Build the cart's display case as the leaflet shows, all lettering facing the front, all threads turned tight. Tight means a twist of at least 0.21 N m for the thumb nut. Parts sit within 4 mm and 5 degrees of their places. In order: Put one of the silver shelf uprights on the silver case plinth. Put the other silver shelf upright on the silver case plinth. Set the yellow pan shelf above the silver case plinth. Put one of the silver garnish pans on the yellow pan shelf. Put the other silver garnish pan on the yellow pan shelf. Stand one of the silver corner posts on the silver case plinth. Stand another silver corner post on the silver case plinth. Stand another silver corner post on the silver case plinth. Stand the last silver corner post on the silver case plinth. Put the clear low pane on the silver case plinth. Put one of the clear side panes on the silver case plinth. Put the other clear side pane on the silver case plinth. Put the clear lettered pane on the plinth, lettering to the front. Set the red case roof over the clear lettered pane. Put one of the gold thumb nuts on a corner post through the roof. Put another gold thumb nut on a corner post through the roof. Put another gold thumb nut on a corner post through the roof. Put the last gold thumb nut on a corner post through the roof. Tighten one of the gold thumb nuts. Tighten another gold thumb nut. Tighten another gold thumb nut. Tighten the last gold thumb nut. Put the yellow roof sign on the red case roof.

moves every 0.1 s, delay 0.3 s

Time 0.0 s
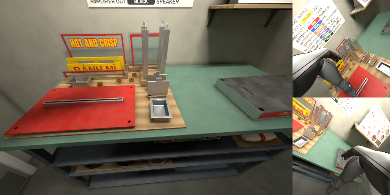C540 R575509272500600500518500598096t515488623i521606624m504606625e623507228 L474487320500600500482500402096t515512623i521394624m504394625e419488277 E511540

hold
R500501500 L500501500
Re501499498 Le498498500
R500501501e502496495 L500501501e495496500
Re503494493 Le493493499
Re504493492 Le492492499
Re504492491 Le491491498
Re504491489 Le491489498
Re504490489 Le491489497
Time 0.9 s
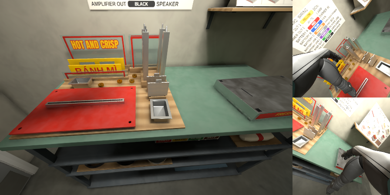C540 R575513274500600500518500598096t515488623i521606624m504606625e624509228 L474490322500600500482500402096t515512623i521394624m504394625e417489279 E511540

Re503490489 Le492489497
Re503490490 L500501500e493490497
R500500500e502491491 L500500500e493490497
R500499499e502492493 L500499500e495491498
Re501494495 L500499500e496494499
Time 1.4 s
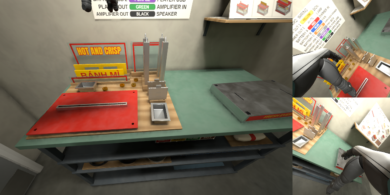C540 R576524280500600500518500598096t515488623i521606624m504606625e627514229 L475501327500600500482500402096t515512623i521394624m504394625e414494283 E511540

Le498496499
hold
hold
hold
hold
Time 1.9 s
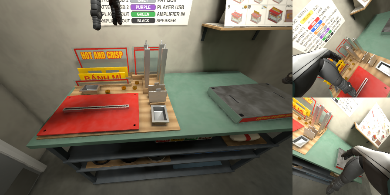C540 R577531284500600500518500598096t515488623i521606624m504606625e628518229 L476508331500600500482500402096t515512623i521394624m504394625e412498286 E511540

hold
E496501
E481508
E462516
E453520
E464515
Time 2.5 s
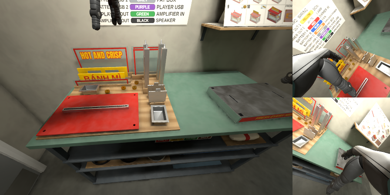C541 R576531285500600500517500598096t515488623i521606624m504606625e628518230 L475508331500600500483500402096t515512623i521394624m504394625e412497285 E511540

hold
hold
hold
hold
hold
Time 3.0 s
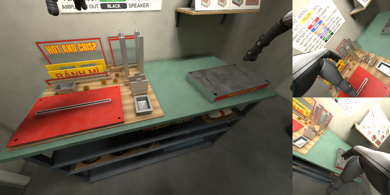C545 R564529298500600500499500600096t515488623i521606624m504606625e626516254 L456506325500600500501500400096t515512623i521394624m504394625e403496268 E500545

hold
R488505512499499501500t500502501i500498501m500498500 L487512495
R476510525499497502500t500507501i500493501m500492500 L473524489
R467514533498496503500t500511501i500489501m500488500 L462532486
R465516535498495504500t500512501i500487500m500488500 L460535484499501500500
R465517536499495504500t500512500i500489500m500488500 L461536483
R464518537499496503500t500512500i500489500m500488500e477501529 L461536483
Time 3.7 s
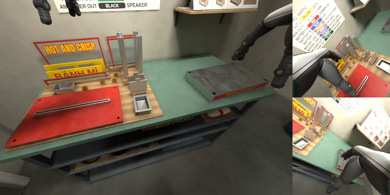C545 R559531303499600499497501600096t515490624i521603625m504604625e623515259 L450511323500600500501500400096t515512623i521394624m504394625e396499266 E500545

R463518536499496503500t500511500i500488500m500488500e476501527 L461536482
R463518536499496504500t500512500i500488500m500488500e475505527 L461537481
R464518536500496504500t500511500i500488500m500488500e474507526 L462537481500499500500
R464519535500496504500t500510500i500488500m500488500e473507525 L463536482
R463519535500496504500t500509500i500495500m500493500 L468532483
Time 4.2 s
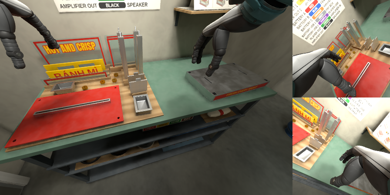C545 R540540322493600494488505599060t515509624i521584626m504585625e611515274 L430530313500600500500500400096t515512623i521394624m504394625e376517252 E500545

R463519535500496504500t500508500i500494500m500495500 L475525487
R463520534500496505500t500503500i500497500m500497500 L487514493
R463521534501497505500i500499500m500499500 L496505497
R463521534501497504500t500506499i500495499m500497499 L500500500
R462521533502497504500t500502500i500499500m500499500
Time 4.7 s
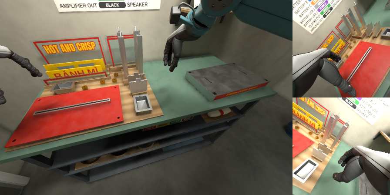C545 R519550340487599492481506598032t515523625i521570626m504570625e594519288 L412548304500600500501500400096t515512623i521394624m504394625e367533233 E500545

R462521532502497505500t500505499i500496499m500498499e461513512
R464521531502497505500t500499500i500502500m500500501
R469519526502498504500
R475516520502499503500
R486508512
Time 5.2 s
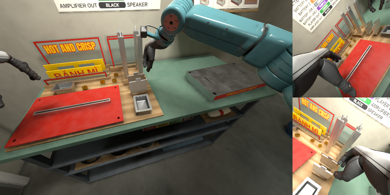C545 R499562357480598491474504597024t515527624i521566625m504567625e574527296 L411549303500600500501500400096t515512623i521394624m504394625e366534231 E500545

Rm500500499
R500500501501500501500
R500500500
hold
hold
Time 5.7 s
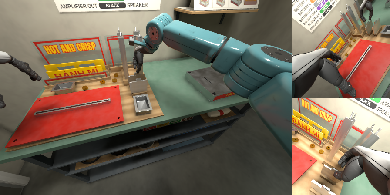C545 R488568366476597492472501596026t515527624i521567625m504567626e561532298 L411549303500600500501500400096t515512623i521394624m504394625e366534232 E500545

hold
hold
R499509500t500504500i500496500m500496500
R498517499
R496521499i500496500
R495520499t500502500i500499500m499500500
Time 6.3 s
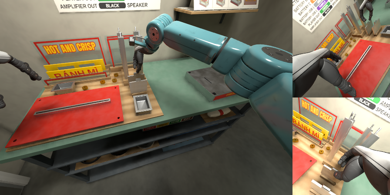C545 R488568366475597493472500596026t515527624i521567625m504567625e561533298 L411549303500600500501500400096t515512623i521394624m504394625e366534231 E500545

R495519498t501507498i500496499m500499499
R496517498t500501500i500499500m500500501
R497511499t500506499i500496499m500498500
Rt500509497i500494498m500496499
Rt499497501i500501501m500499500
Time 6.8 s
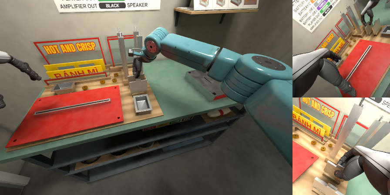C545 R486578365475597493472500596017t515531624i521563625m504564625e561538299 L411549303500600500501500400096t515512623i521394624m504394625e366534231 E500545

Rt500497501i500501501m500498500
Rt500493502i500500502m500497501
Rt500497501i500496501
Ri500495500m500496500
Ri500493499m500495500
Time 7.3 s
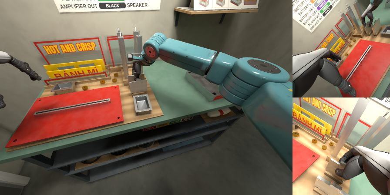C545 R485581365475597493472500596011t515534624i521561625m504561625e561539299 L411549303500600500501500400096t515512623i521394624m504394625e366534232 E500545

Ri500493499m500495500
Rm500495500
Rt500502500i500499500m500500499
Rt501508498i499497498m500499499
Rt501514496i499493497m500498498
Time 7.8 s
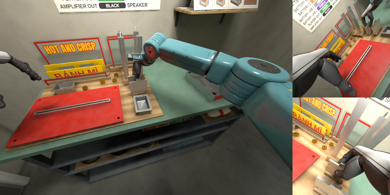C545 R485581365475597493472500596008t515531625i521554625m504555625e561539299 L411549303500600500501500400096t515512623i521394624m504394625e366534231 E500545

Rt501515495i499491496m501496498
hold
Rt501513496i499490496m500495498
hold
hold
hold
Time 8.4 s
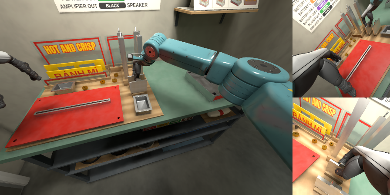C545 R485581365475597493472500596001t515536623i521552625m505553624e561539299 L411549303500600500501500400096t515512623i521394624m504394625e366534231 E500545

R500486500e499489500
R501472500500501499500
R506467498502505497500
R512472497504509495500
R521480498505513494500
R527486500506516493500
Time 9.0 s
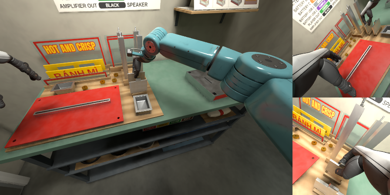C545 R485575365476597493473500596001t515536624i520552625m503553624e560535299 L411549303500600500501500400096t515512623i521394624m504394625e366534231 E500545

R532490500506517493500
R536492501506517494500e517487496
R540494502505518495500e518488495
R542496503504518496500e518491495
R544497504503518497500e519495495
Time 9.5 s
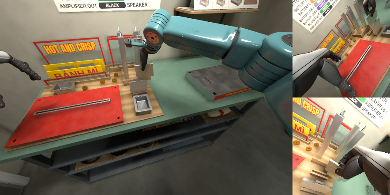C545 R497565365486599507496492600001t515536624i520552625m503553624e567526297 L411549303500600500501500400096t515512623i521394624m504394625e366534231 E500545

R546498504503519498500e519497495
R548499504503519500500e521497494
R548499504503519501500
R549500504502519502500
R548501504502519503500
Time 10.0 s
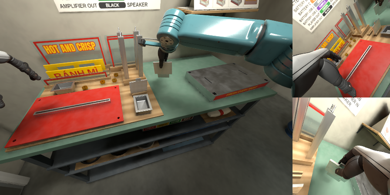C545 R521563367497598518529484594001t515536624i520552625m503553624e577522295 L411549303500600500501500400096t515512623i521394624m504394625e366534231 E500545

R548501503502518504500e521501492
R548502502503518505500
R547502502503518506500
R546503502502517507500
R545503502503517508500
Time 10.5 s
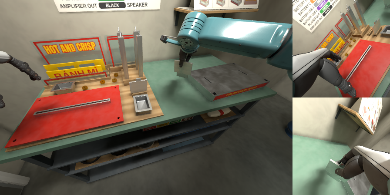C545 R547563370499597523560482578001t515536624i520552625m503553624e589523291 L411549303500600500501500400096t515512623i521394624m504394625e366534231 E500545

R544503502504517509500e519504490
R542504501504516509500e517504491
R539504500503515509500e516504490
R533503500503512508500
R526503500503509506500
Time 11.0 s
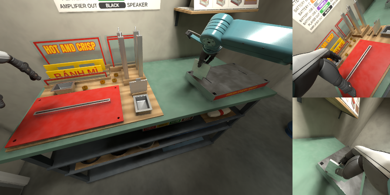C545 R571565372493595530584489553001t515536624i520552625m503553624e600526287 L411549303500600500501500400096t515512623i521394624m504394625e366534231 E500545

R517503500502507504500
R510501500501504502500
R505500500500502501500
hold
hold
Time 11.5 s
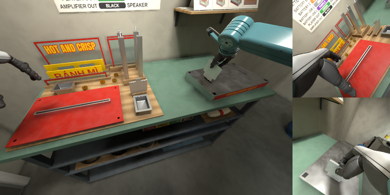C545 R587567372488592537594499535001t515536624i520552625m503553624e606529283 L411549303500600500501500400096t515512623i521394624m504394625e366534231 E500545

hold
hold
R501501501
R502502502
R502503502
R502503502
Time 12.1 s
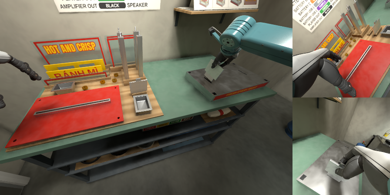C545 R588567373487592537594500533001t515536624i520552625m503553624e607529283 L411549303500600500501500400096t515512623i521394624m504394625e366534231 E500545

R501502501501500500500
hold
hold
hold
hold
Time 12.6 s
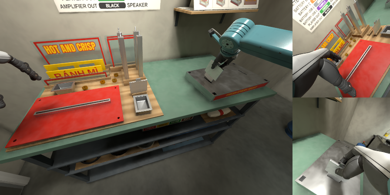C545 R589569373488592538594499533001t515536624i520552625m503553624e607530283 L411549303500600500501500400096t515512623i521394624m504394625e366534231 E500545

R501500500
R501501500
hold
R500502500
R500504500
R500506499
R501504496
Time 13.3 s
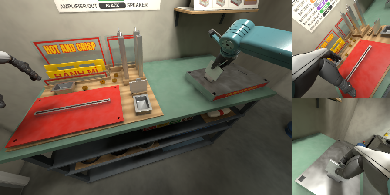C545 R590569374487592538594499533001t515536624i520552625m503553624e607531283 L411549303500600500501500400096t515512623i521394624m504394625e366534231 E500545

R502503495499500499500
R501502499496500498500t500512496m501496498
R499503504493500498500
R496504508491500498500
R496505508491500497500
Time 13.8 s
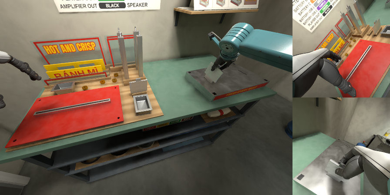C545 R590571372488592537594499533001t515536624i520552625m503553624e608532282 L411549303500600500501500400096t515512623i521394624m504394625e366534231 E500545

R497504506
hold
R501499500500500500500
hold
hold
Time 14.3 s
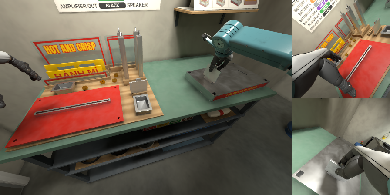C545 R589574375492596525594499533001t514536624i520552625m504553624e600531288 L411549303500600500501500400096t515512623i521394624m504394625e366534231 E500545

R500506501499500500500
R501511501499501500500t501509497i500493497m500497498
R501509500499501500500t500503499i500498499m500499499
R500503500t500499500i500501500m500501500
Rt500499500i500501500m500502500
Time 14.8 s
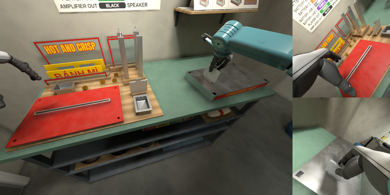C545 R589575375492597524594500533001t514536624i520552625m504553624e599532288 L411549303500600500501500400096t515512623i521394624m504394625e366534232 E500545

Rt500498500i500502500m500502500
Rt500498500i500502500m500503500 L500500500
Rt500494500i500508500m500507501
Rt500495500i500508500m500507501
Ri501507500m500506500
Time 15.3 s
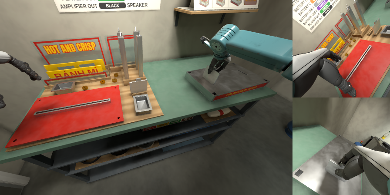C545 R589577375492597524595500532005t515534624i520554625m504554624e599533288 L411549303500600500501500400096t515512623i521394624m504394625e366534231 E500545

Rt501500500m500503500
R500497499
R501484496
R501470492500499500500t500497500i500504500m500504500e506483493
R496463489500495500500m500505500
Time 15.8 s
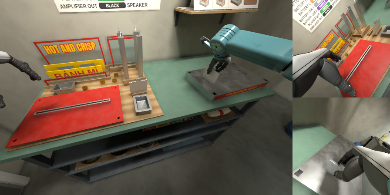C545 R589577375492597524595500532018t515529624i521562625m504562625e599533288 L411549303500600500501500400096t515512623i521394624m504394625e366534231 E500545

R488466486499490500500i500504500
R476474485499486500500
R466481484499483499500
R458488482499482499500e503493496
R453492481499482500500e501493497
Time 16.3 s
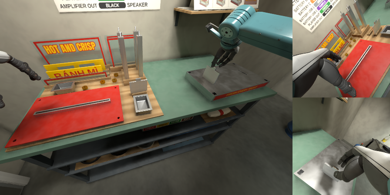C545 R587563370491597523592500539025t515527624i521566625m504567625e602526285 L411549303500600500501500400096t515512623i521394624m504394625e366534231 E500545

R450495481499482501500e497493500
R449496481499482501500
R449498481499483500500
R449500481499483500500
R449501481499483501500
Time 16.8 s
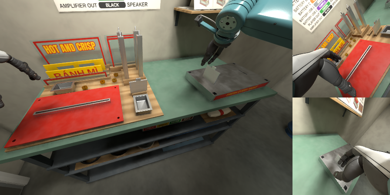C545 R565556360485597518575500567026t515527624i521567625m504568625e604521283 L411549303500600500501500400096t515512623i521394624m504394625e366534231 E500545

R449501480499483501500e487497507
R449501480500484501500e485495507
R450501480500484501500e482495508
R450502479499484501500e480497509
R450502479499484501500e479498509
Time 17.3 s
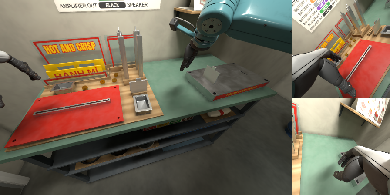C545 R537556349480597511550501587026t515527624i521567625m504568625e597520286 L411549303500600500501500400096t515512623i521394624m504394625e366534231 E500545

R450502479500484501500
R450502478500484501500
R450502478500484501500
R450502478500484501500
R451503478500484501500e471498506
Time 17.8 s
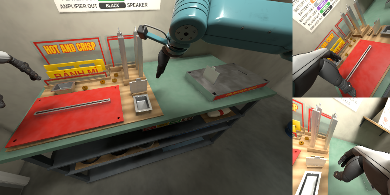C545 R510557338477597504522501597026t515527624i521567625m504568625e586519291 L411549303500600500501500400096t515512623i521394624m504394625e366534231 E500545

R451503477500484501500
R451502476501484501500
R452503477501485501500
R459503480500487502500
R468502484500490501500
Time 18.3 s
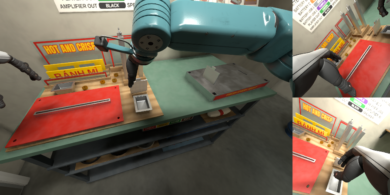C545 R483558325476597497493501600026t515527624i521567625m504568625e570519295 L411549303500600500501500400096t515512623i521394624m504394625e366534231 E500545

R482501491500494501500
hold
hold
hold
hold
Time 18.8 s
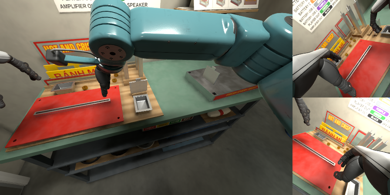C545 R464560315476597492472501596026t515527624i521567625m504568625e557521296 L411549303500600500501500400096t515512623i521394624m504394625e366534231 E500545

B506495500
B517487499
B528479499
B537473499
B543468499
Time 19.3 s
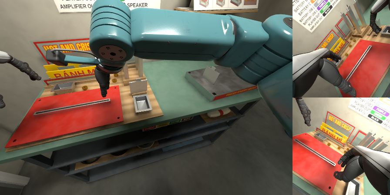C545 R464560315475597492472500596026t515527624i521567625m504568625e557521297 L411549303500600500501500400096t515512623i521394624m504394625e367534232 E500545

B546465498
B545466498
B541469498
B534475499
B524482500
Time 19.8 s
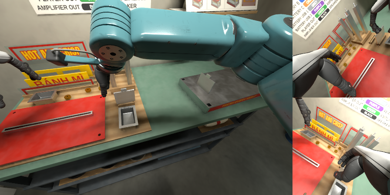C545 R464560315475597492472500596026t515527624i521567625m504568625e557521296 L411549303500600500501500400096t515512623i521394624m504394625e366534231 E500545

B513490500
hold
hold
hold
hold
